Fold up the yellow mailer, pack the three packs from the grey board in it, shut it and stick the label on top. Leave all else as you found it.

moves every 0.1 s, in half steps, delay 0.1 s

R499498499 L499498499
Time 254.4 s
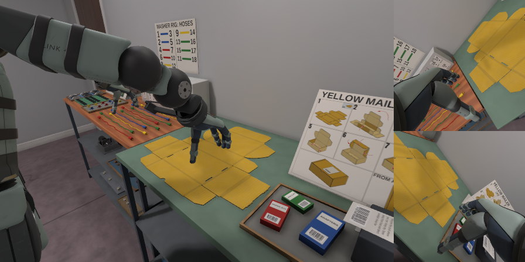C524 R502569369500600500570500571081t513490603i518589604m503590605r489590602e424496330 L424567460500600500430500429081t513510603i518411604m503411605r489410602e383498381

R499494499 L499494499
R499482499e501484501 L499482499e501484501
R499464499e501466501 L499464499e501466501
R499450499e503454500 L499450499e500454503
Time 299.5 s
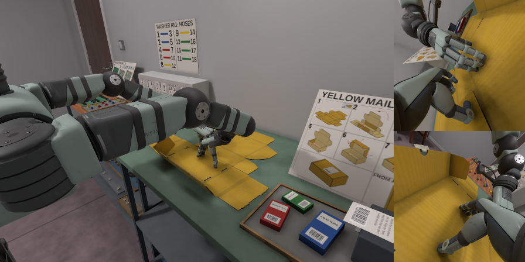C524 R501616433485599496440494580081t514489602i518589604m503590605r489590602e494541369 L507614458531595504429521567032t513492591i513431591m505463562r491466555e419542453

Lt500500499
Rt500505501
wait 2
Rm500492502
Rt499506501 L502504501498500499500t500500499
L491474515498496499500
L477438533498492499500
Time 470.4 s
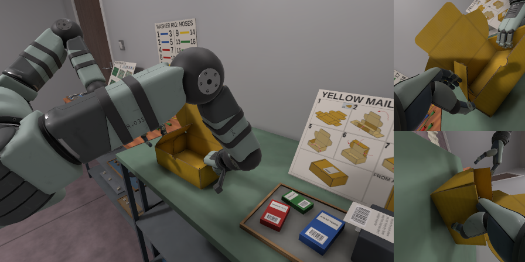C524 R508612408517589543431479570003t511533603i517548603m504549605r490552602e499519343 L457591436532594512422534448052t513492605i518427605m504429605r490428602e396498445

L511520490504500505500m500498500
L516536477510500506500i501501501
L516536481510508506500
L509524496504520505500e470518538
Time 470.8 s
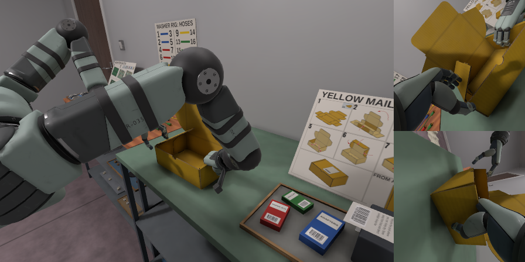C524 R508612408517589543431479570003t511533603i517548603m504549605r490552602e499519344 L458596433529594517420534450055t512494605i518426605m504427605r490427602e408500438

L497514517500526504500i500503500e409516579
L493508524498530503500e400518573
L496506523498532503500e408522561
L498504520500536504500m499501501e415528549
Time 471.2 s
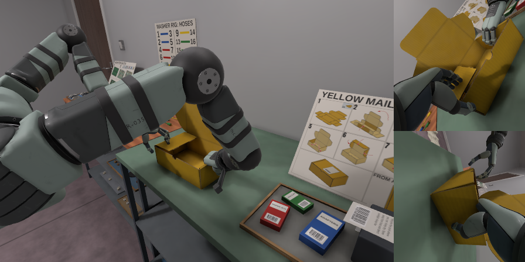C524 R508612408517589543432479570003t511533603i517548603m504550605r490552602e499519343 L458598435530595512412532466054t512494605i518428606m504426605r490427602e390503452

L497504517499538506500
L493506516499540506500i499500500
L493508516499540506500i499499500
L495510513498540508500
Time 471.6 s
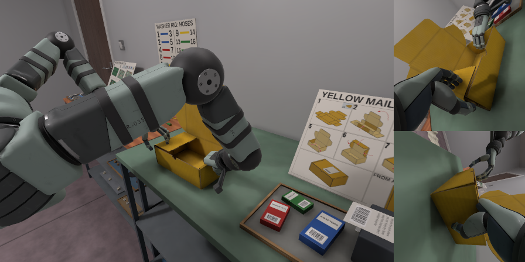C524 R508612408517589543431479570003t511533603i517548603m504550605r490552602e499519343 L457598437529596505405529487054t512494605i518429606m503427605r490427602e380506457

L499510509499538509500i500499500
L508512510501538510500
L516512512502538513500m500503500
L528514512502536515500m500504500
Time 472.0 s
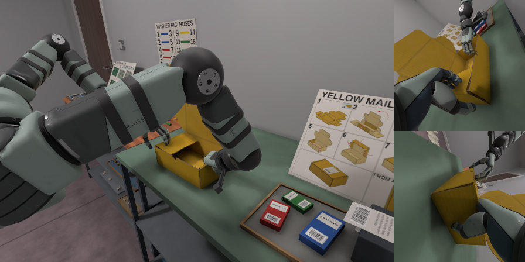C524 R508612408517589543431479570003t511533603i517548603m504550605r490552602e499519343 L457599439524597497405524517055t512494605i517428606m503426605r490427602e377507458

L538516511503534518500
L539520505506530525500
L537520501509524528500
L524520503514516531500
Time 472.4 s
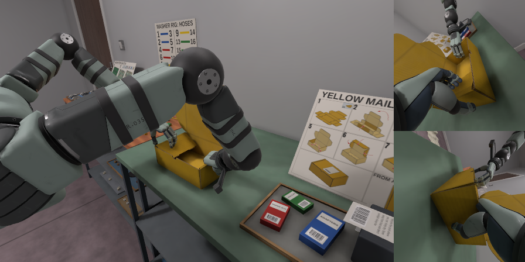C524 R508612408517589543431479570003t511533603i517548603m504550605r490552602e499519343 L463601440513599496408513538053t512494605i518428606m503428605r490427602e387507455

L510520506516510533500m500500501
L503514507512506523500
L501508503505502512500
Lm500501500
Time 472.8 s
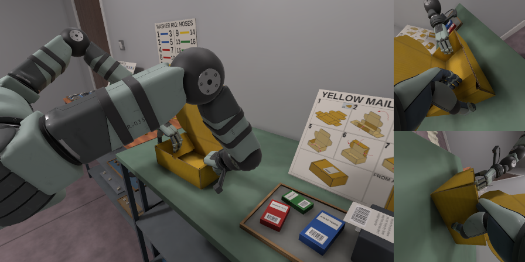C524 R508612408517589543431479570003t511533603i517548603m504550605r490552602e499519343 L465604441492600505412491546054t512494605i518428606m503427606r490427602e399504448

hold
L501504503500500500500t500499500r500501500
L504508509503506495500t500496500i500503500m500501500r500505500
L508514521509516489500t500495500i500504500
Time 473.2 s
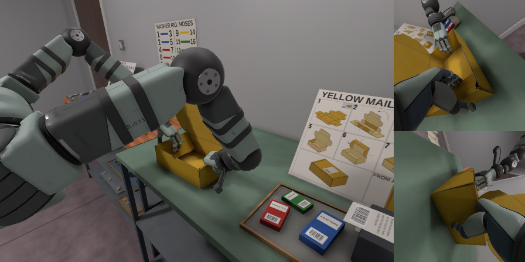C524 R508612408517589543431479570003t511533603i517548603m504550605r490552602e499519343 L465604441491599505412490546054t512494605i518428606m503427606r490427602e400504447

L509518528511522486500r500501500
L509516528512524484500t500496500i500504500r500499500
L508514526511520481500t500496500i500499500
L506512525509516477500t500496500
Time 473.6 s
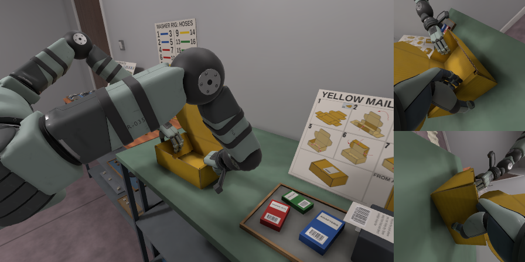C524 R508612408517589543431479570003t511533603i517548603m504550605r490552602e499519343 L467607446504599513420495559047t513489605i518430606m503427606r490429602e399508450

L503510523505516475500t500496500
L504510521505516473500t500496500i500499500
L505510519505514473500
L504512516505512473500t500497500i500499500
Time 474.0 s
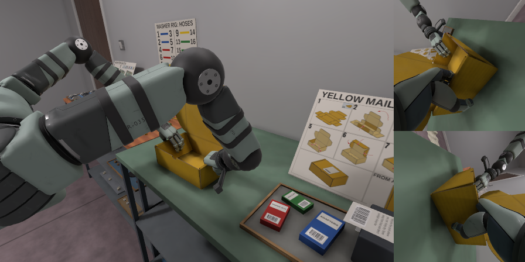C524 R508612408517589543431479570003t511533603i517548603m504550605r490552602e499519343 L468608450521597515426505567045t513485605i518427606m503427606r490428602e396512454

L503514514503510472500t500497500
L505516512501508470500t500497500
L504512509501504479500t500497500i499500500
Lt500497500m500501500
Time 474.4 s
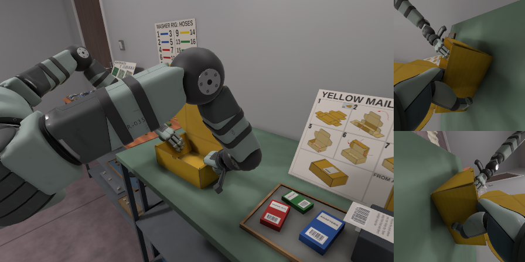C524 R508612408517589543431479570003t511533603i517548603m504550605r490552602e499519343 L470611452543589515435519573043t513481605i518424605m503426606r490428602e391520459

L502500501t500497500
L502498501t500497500m500501500
Lt500497500m500500499
Lt500497500
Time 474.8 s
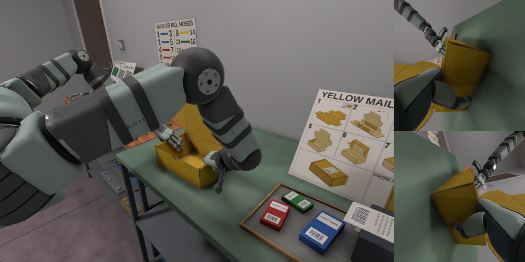C524 R508612408517589543431479570003t511533603i517548603m504550605r490552602e499519343 L470611452544588515435520573041t513478605i517424605m503426606r490428602e391520459

Lt500497500i500501500
L502500501i500501500
Lt499498500i500501500
hold
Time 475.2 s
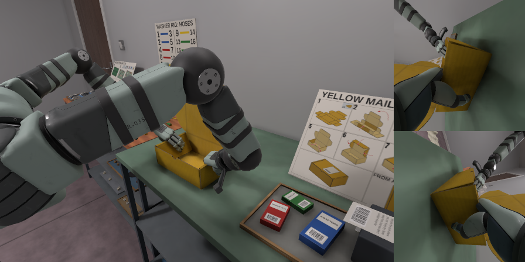C524 R508612408517589543431479570003t511533603i517548603m504550605r490552602e499519343 L470610452544588515435520573038t513474605i517423605m503425605r490428602e391520459

Lt500498500
Lt500497500m500500501
hold
Lt500497500
L501500503t500497500
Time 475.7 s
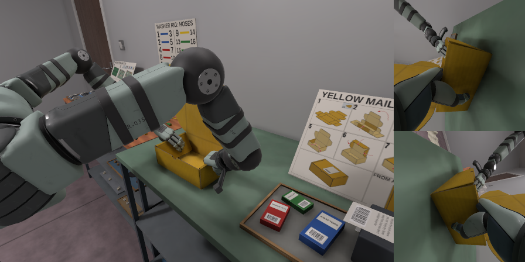C524 R508612408517589543431479570003t511533603i517548603m504550605r490552602e499519343 L470610452544588515435520573035t513471605i517422605m503424606r490428602e391520459

L501498503t500497500m500500499
L501496503t500497499
L502496501t500500499
Lt501484493i500512500m500506499r500503500
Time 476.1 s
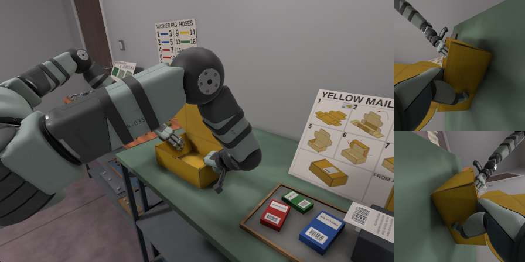C524 R508612408517589543431479570003t511533603i517548603m504550605r490552602e499519343 L470610453544588515435520573033t513469605i517422605m503424605r490428602e391520459

L500498500t504470483i500523499m500511499r500505500
Lt506462473i500530496m500514498r500507500
Lt507467476i499523496r500504500
Lt507466477i499524495m500510499r500506499
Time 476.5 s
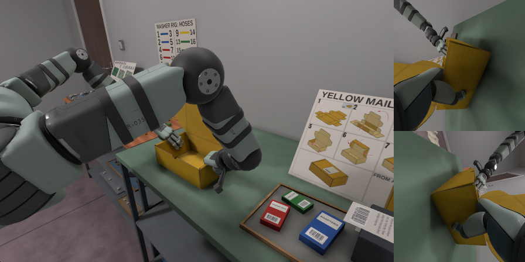C524 R508612408516589543431479570003t511533603i517548603m504550605r490552602e499519343 L469609453544588516435520573018t512462601i518431605m503432604r490432602e390519459

Lt507467477r500505500
Lr500503500
Lm501509498r500501500
Lt505473483i500517497m500507498r500500499
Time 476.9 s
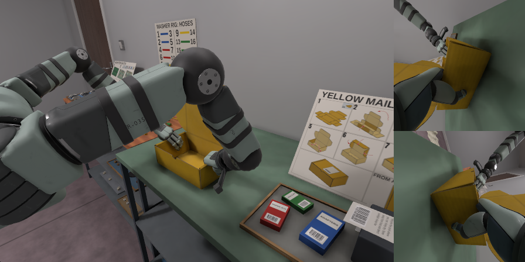C524 R508612408516589543431479570003t511533603i517548603m504550605r490552602e499519343 L469609453544588516435520573017t512462602i517432605m503432605r490433602e390519459

L506496494497500505500t501490496i500506500m500502500r500501500
L505494491495500513500t500501500i500499500m499500500r500501500
L504496486493498524500m500499500r500500501e514482488
L502502480490496533500t500499499i500499500m500499500r500499500
L501508482487496537500t501498499i500499500m500498500r500498500
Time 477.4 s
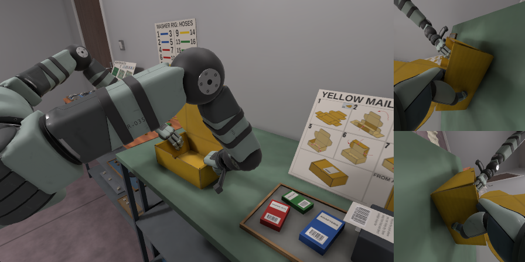C524 R508612408516589543431479570003t511533603i517548603m504550605r490552602e499519343 L469609452533594513431514571024t511468604i518430606m503431605r490433602e393516457

L504510489485498537500t502498499i500497500m500497500r500496500
L507516492483498536500t503504499i500494500m500493500r500494500
L507520497484498535500t504511499i500494499m501493500
L505518499488500523500t504517499
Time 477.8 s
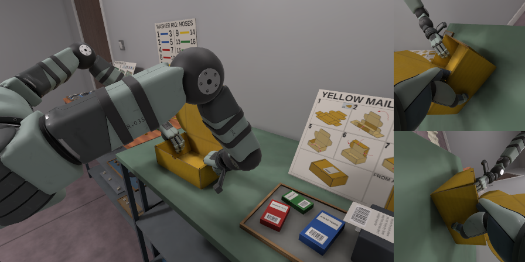C524 R508612408517589543431479570003t511533603i517548603m504550605r490552602e499519343 L468611450511599505428505569032t511471604i518426606m503427605r490429602e399516454

Lt502517500i500499500m501499500r500499500
Lt500509501i500502500m500502500
Lt499502501i500503500m500503500
Li500503500r500501500
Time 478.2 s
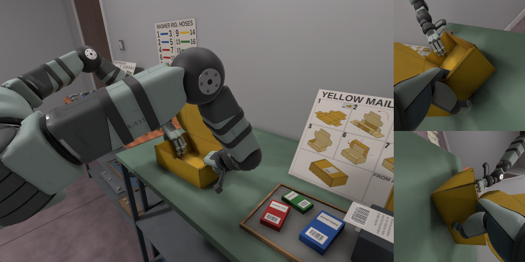C524 R508612408517589543431479570003t511533603i517548603m504550605r490552602e499519343 L469613449501600499428501569052t514489604i518424605m504424605r490425602e402519453

Li500503500m500503500
hold
hold
Li500503500m500502500
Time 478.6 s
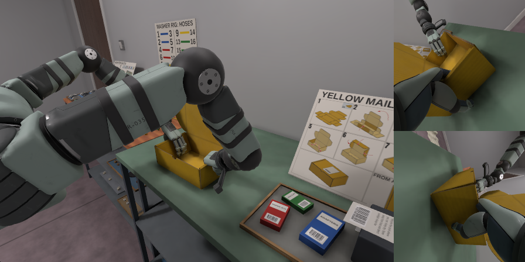C524 R508612408517589543431479570003t511533603i517548603m504550605r490552602e499519343 L469613449501600500428501569049t513487604i518426605m504425605r490426602e402519453

L499500502i500503501r500501500
Lm500502501r500502500
Lr500503500
L501502503r500503500
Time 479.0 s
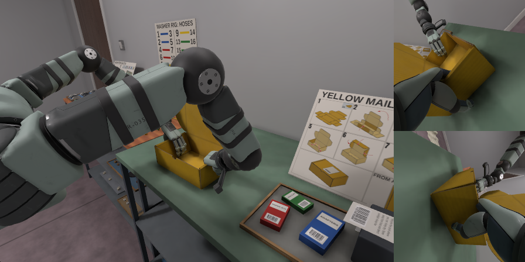C524 R508612408517589543431479570003t511533603i517548603m504550605r490552602e499519343 L468613449501600500428501569048t513487604i518427606m504426605r490427602e402519453

Lm499502500r500503500
hold
hold
Lt499501500i500499499m500501499r500501500
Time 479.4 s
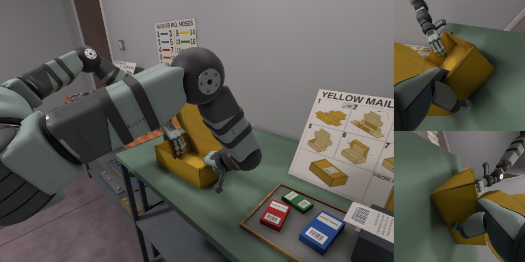C524 R508612408517589543431479570003t511533603i517548603m504550605r490552602e499519343 L468613450501600500428501569047t513487604i518428606m503427606r490429602e402519454

Lt499497500i500498499r499500500
Lr499500500
Lt500496500i500498500m501500500r500500499
Lt500497500r501500500
Lt500497500
hold
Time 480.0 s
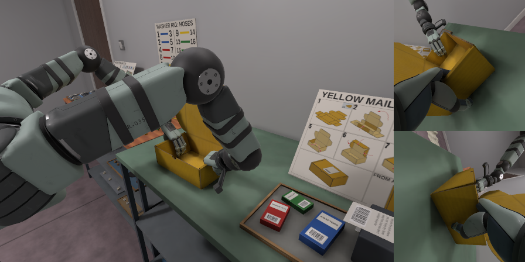C524 R508612408517589543431479570003t511533603i517548603m504550605r490552602e499519343 L468613450501600500428501569045t512483604i518425605m504427605r490428602e402519454

Lt500498500
Lt500498500
Lt500498500
Lt500498500
Lt500498500
Lt500498500
Lt500498500
Lt500498500
hold
Lt500498500
hold
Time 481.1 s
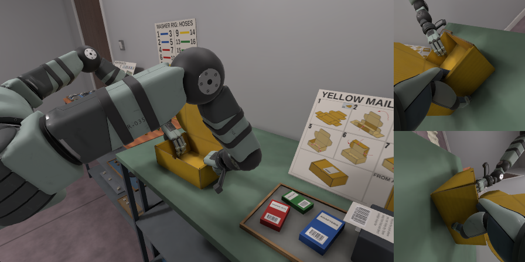C524 R508612408517589543431479570003t511533603i517548603m504550605r490552602e499519343 L468613450501600500428501569038t513476604i518425605m504427605r490428602e402519454

Lt500498500
hold
Lt500498500
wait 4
Lt499499500
hold
hold
Lt500499500
hold
hold
hold
Lt500498500
hold
Lt500500499i500502500
Lt502483493i500513500m500507499r500503500
Lt504468483i499523498m500512498r500505500
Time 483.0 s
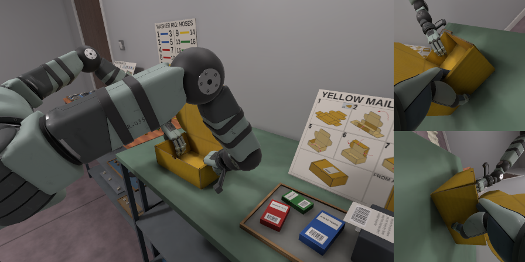C524 R508612408517589543431479570003t511533603i517548603m504550605r490552602e499519343 L468613450501600500428501569034t513473604i518426605m504427605r490428602e402519454

Lt506462476i499526495m500515497r500507499
Lt506466478m500511498r500507499
Lt506465477i500524494m500512497r500507499
Lt506466478m500511498r500506500
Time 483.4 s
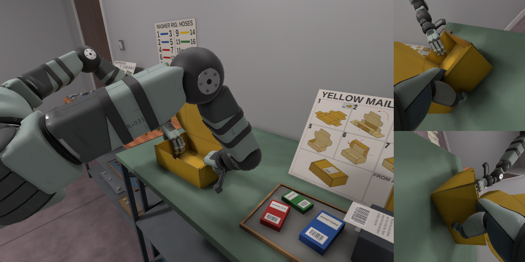C524 R508612408517589543431479570003t510533603i517548603m504550605r490552602e499519343 L467613450500600500427501569018t513466602i517436605m504435604r490434602e402519454

Lt506466477i500519494r500506500
Lt506466477r500505500
Li499514495r500505499
Lr500498501
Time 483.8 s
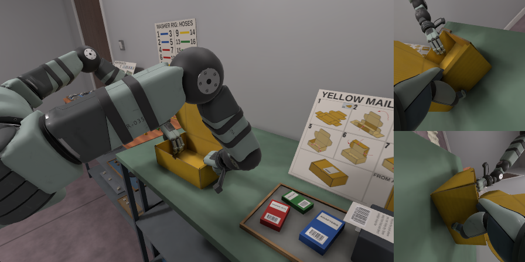C524 R508612408517589543431479570003t510533603i517548603m504549605r490552602e499519343 L467613451500600500427500568006t513462601i518444604m504443603r490441601e402519454

Lr500496501
Li500512496
Lt506467476i500513496r500499500
Lr500504499
Lr500505499
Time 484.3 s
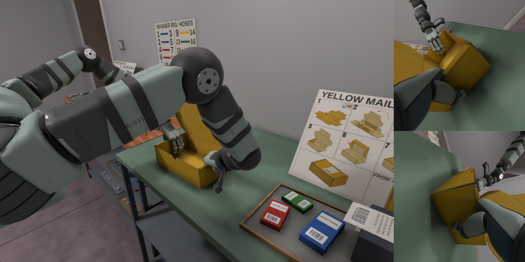C524 R508612408517589543431479570003t510533603i517548603m504549605r490552602e499519343 L467613451499600501427499569006t513462602i517444604m503443603r490439602e402518453

Lr500502500
Lr500496501
hold
hold
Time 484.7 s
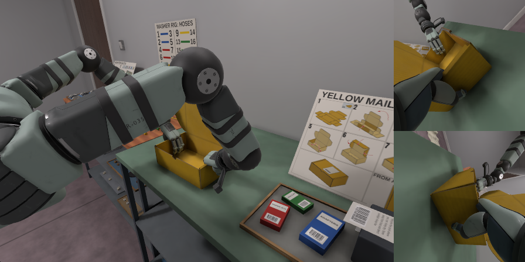C524 R508612408517589543431479570003t510533603i517548603m504549605r490552602e499519343 L467613451499600501427499569005t513462602i517445604m504443603r490441602e402518453

L510496492r500502499
L509496493r500505499
L508494495
L505494496t506468477r499500500
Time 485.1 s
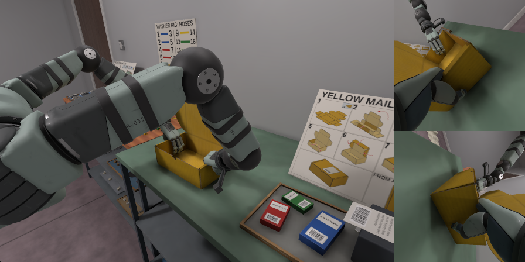C524 R508612408517589543431479570003t510533603i517548603m504550605r490552602e499519343 L467613451499600501427499569004t513461602i517446604m504444603r490441602e402518453

L503494499r500496501
L503494499t505469477
L503496499t505466476i500517493m500507498r501506499
Lr500507498
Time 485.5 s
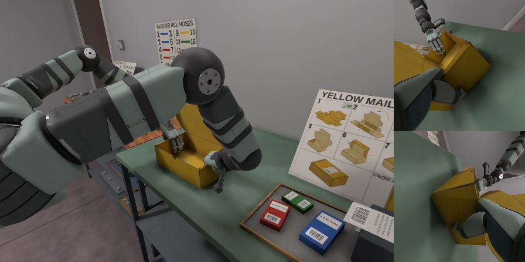C524 R508612408516589543431479570003t511533603i517548603m504550605r490552602e499519343 L467613451499600501427499569004t513460601i517444604m503443603r490439602e401518454

L509500493i500518493
L514504488t506466475r500505499
Lt506465474r500504499
L513500489i500516494
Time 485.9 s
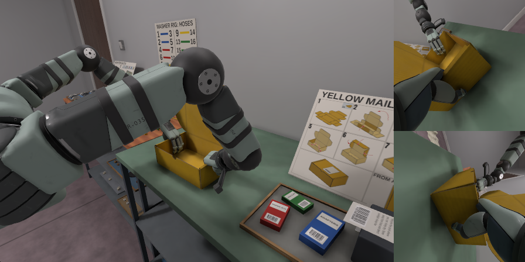C524 R508612408517589543431479570003t510533603i517548603m504549605r490552602e499519343 L467613451500600500427499568003t512461603i517446604m503445603r490444601e402518454

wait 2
L513502489t504470481i500512495m500503499
L513508489t503476487i500507497m500501500r500501500
L512514488t501482492i500503499m500498501
L511518490t503483492m500499500
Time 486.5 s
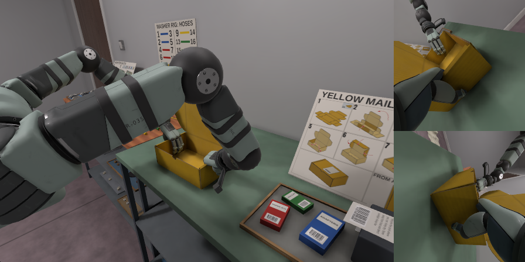C524 R508612408517589543431480570003t510533603i517548603m504549605r490552602e499519343 L467613451500600500427500568004t512462603i517446604m503445603r490444601e402519454

L511524490t502485493i500501500m500498500
R501536498 L510528492t502486494i500499500m500499500
L508530491t502487495i500498501m500498501r500499500
L507530492i500497501
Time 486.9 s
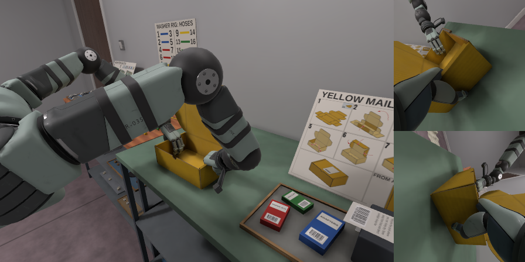C524 R508612408517589543432479570003t510533603i517548603m504549605r490552602e499520343 L468614451501600500427501569009t512466604i517447603m503443603r490445601e402520454

L504532493t501486496
L503534495t501486495
R501538498 L503536495m500499500
Lt501486495i500497501
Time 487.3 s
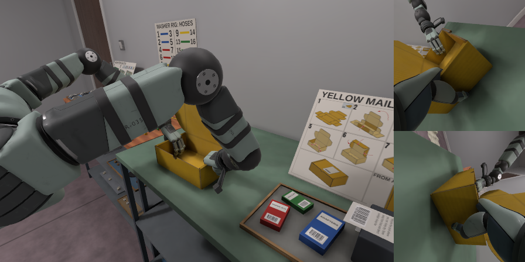C524 R508612408517589543432480570003t510533603i517548603m504549605r490552602e499520344 L468615450502600500428502569012t512468605i517446604m503442604r490444601e403521454

L500538496
hold
L500538496
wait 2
L500530496t501488496
L499522497t501496498i500497501m500501501
L499516497t500505499i500498501m500503501r500500501
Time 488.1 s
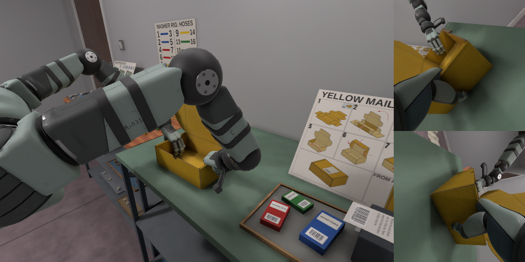C524 R508612408517589543432479570003t510533603i517548603m504549605r490552602e499520343 L468615450502600500427502569012t512469605i517446604m503441604r490444601e403521454

L498508499t500508499i501499501
L497502501t501507500i501499502m500503501
L496496502t501505500
L496490502503500495500t500502500
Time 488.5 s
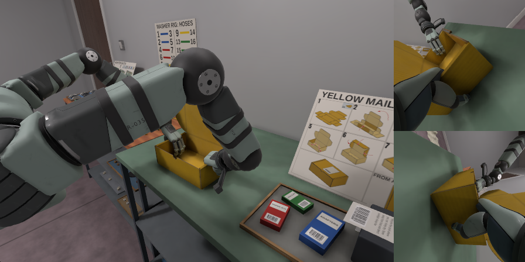C524 R508612408516589543432479570003t510533603i517548603m504550605r490552602e499519343 L468615450501600499428501569018t512475604i518445605m503444605r490444602e403520454

L497486501505500487500
L499486502509500477500t500499500m500499500
L498488503511500469500i500500499
L497492505513502466500
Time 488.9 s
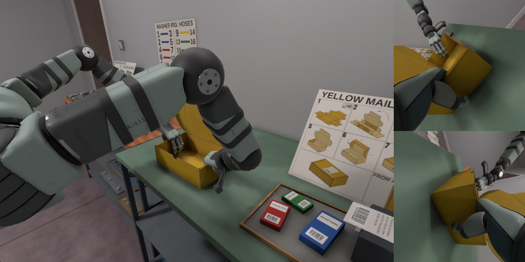C524 R508612408517589543432479570003t510533603i517548603m504549605r490552602e499519343 L468612450510599503428505569020t513477604i518444606m503445605r490444602e399517454

L499496506513504466500
L501498505513504466500
L501500505512504468500
L501502505508502479500
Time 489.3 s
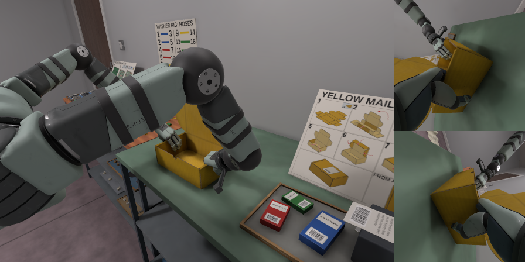C524 R508612408517589543432479570003t510533603i517548603m504549605r490552602e499519343 L468610451534593512432516572019t513476605i518445605m503444605r490444602e393517457

hold
hold
hold
hold
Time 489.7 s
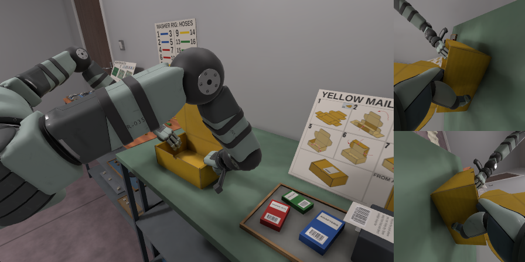C524 R508612408517589543432479570003t510533603i517548603m504549605r490552602e499519343 L468610452543589515434519573019t513476605i518444605m503444605r490444602e391519459

hold
L501502498
hold
L503502499
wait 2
Lt500498500m500502500r500502500
Lt500495500i500504500m500505500r500506500
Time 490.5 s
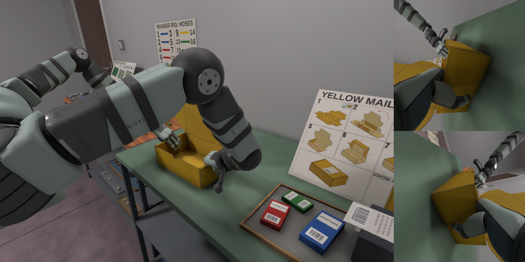C524 R508612408517589543431479570003t510533603i517548603m504549605r490552602e499519343 L468610451543589515434519573019t513476605i518444605m503444605r490444602e391519459

Lm500505500
Lt500495500m500506500r500506500
Lt500495500i500504500m500501499r500500499
Li500504500m500500499
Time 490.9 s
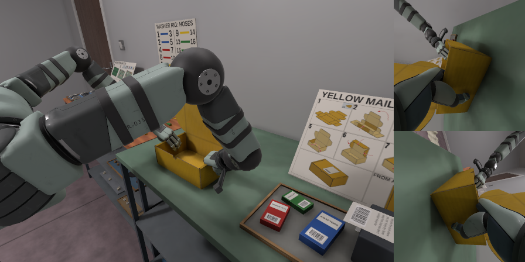C524 R508612408517589543431479570003t510533603i517548603m504550605r490552602e499519343 L469610451543589515435519573010t513471605i518448605m503449606r489449603e391519459

L501504503i500504500
L501508503t501492497i499504499m500504499r500502499
L502512501t503476488i499513494m501510496r500503499
L502518501t506463476i498522488m501514494r501505498
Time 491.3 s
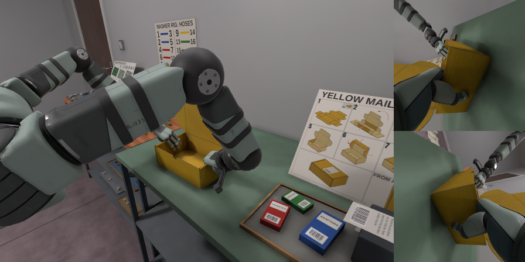C524 R508612408517589543431479570003t510533603i517548603m504549605r490552602e499519344 L469610451543589515434519573006t513468604i518450606m503449605r489448602e391519459

L500520500t507461473i499524487m501515493r501506498
L500524500i498523488
L500530500t507463474
L502532501t507463473m501513494r500505499
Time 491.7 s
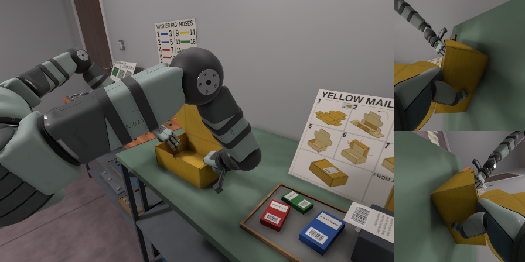C524 R508612408517589543431479570003t510533603i517548603m504549605r490552602e499520344 L469611451544588515435520573003t512466603i517451605m503450605r490448601e391520459

L502534501
L502536501
hold
L500538500
hold
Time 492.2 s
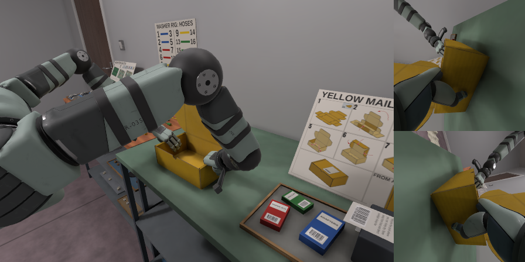C524 R508612407517589543432479570003t510533603i517548603m504549605r490552602e499520344 L469611451544588515435520573003t511466603i517451605m504450605r489448602e392521459

hold
hold
hold
L499538502
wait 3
R503532499t504520490i500490496m500494497r500497499
R504526498t500501500i500499500m500499500r500499500
R505520496t500499500i500501500m500501500r500501500
